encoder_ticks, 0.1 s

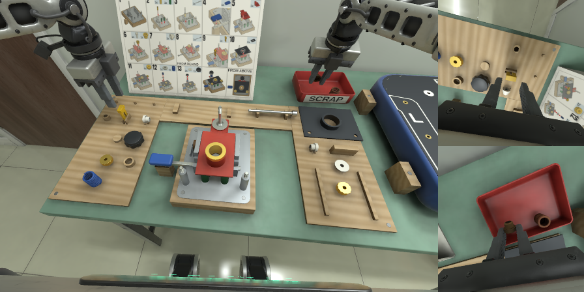R joints 88 28 -101 45 -87 72 27, 633 -289 60, 16 -2 -99, -17 -99 0, 22. L joints 96 50 -104 85 -85 81 -59, 501 289 89, 0 0 -100, 100 -7 0, 36. Torso joints 378. Base. Head 2 55. Camera 112 2 432, 57 2 -82, 3 -100 0
3051,2365,897,2554,1064,2869,2353,22,3139,2612,870,3018,1079,2975,1375,36,378,0,0,2048,2066,2674

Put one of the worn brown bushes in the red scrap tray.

3036,2364,896,2551,1061,2854,2352,0,3139,2612,870,3018,1079,2975,1375,36,378,0,0,2048,2068,2673
